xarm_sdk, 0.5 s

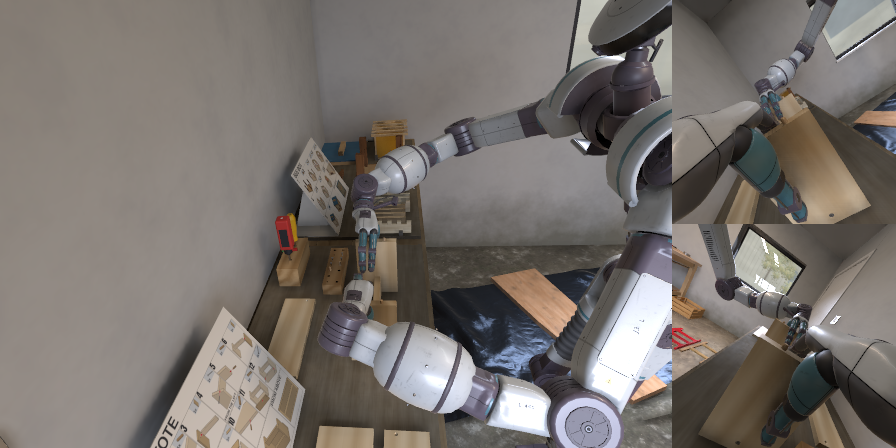R 623 -79 961, 0 47 -88, 0 88 47, 119, tips 22 -14 152, 30 128 154, 6 130 155. L 626 140 959, 0 -47 -88, 1 88 -47, 119, tips 21 14 152, 30 -130 154, 6 -131 155. Base. Camera 531 980 1704, 15 -86 -49, -99 -12 -9
right.set_servo_cartesian([622.5, -79.0, 960.9, 151.7, -0.2, 179.9])
right.set_gripper_position(850)
right.move_thumb(21.5, -13.9, 151.8)
right.move_index(29.6, 128.1, 154.1)
right.move_middle(6.1, 130.1, 154.5)
left.set_servo_cartesian([625.9, 140.2, 959.3, -152.2, 0.4, 179.3])
left.set_gripper_position(850)
left.move_thumb(21.5, 13.9, 151.8)
left.move_index(29.7, -129.5, 153.6)
left.move_middle(5.8, -130.6, 154.7)
base.move(0.0, 0.0, 0.0)

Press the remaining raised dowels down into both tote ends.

right.set_servo_cartesian([622.4, -79.0, 951.3, 151.7, -0.3, 179.8])
right.move_thumb(21.4, -13.8, 152.0)
right.move_index(29.7, 130.2, 154.1)
right.move_middle(6.1, 130.2, 154.5)
left.set_servo_cartesian([625.4, 140.3, 951.3, -152.1, 0.2, 179.3])
left.move_thumb(21.5, 14.3, 151.5)
left.move_index(29.1, -129.8, 153.7)
left.move_middle(5.6, -130.0, 154.0)
base.move(-0.1, 0.0, 0.0)
